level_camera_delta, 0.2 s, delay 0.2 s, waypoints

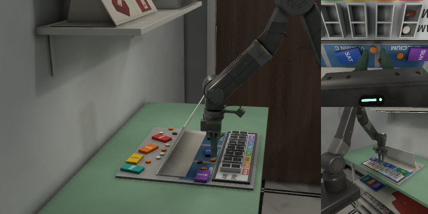R 166 598 1425, 0 100 0, -16 0 -99, 27. Base. Camera 645, -1 29 96, 100 3 0

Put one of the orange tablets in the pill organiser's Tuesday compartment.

R497505505500509501500 B500500500
